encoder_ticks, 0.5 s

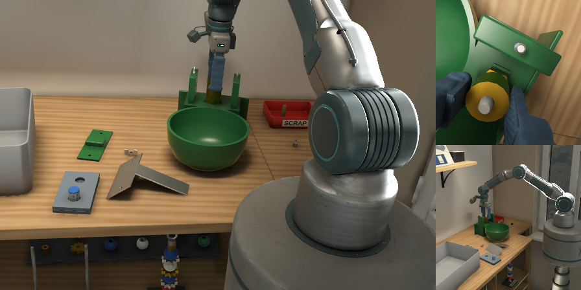R joints -25 55 69 1 56 101, 654 298 152, 0 1 -100, 97 25 0, 40. Torso joints 310. Base. Camera -701 149 741, 86 8 -50, 14 -99 9
1760,2669,2838,2056,2682,3193,40,310,0,0,2048

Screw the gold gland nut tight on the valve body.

1772,2651,2875,2051,2662,3814,31,310,0,0,2048
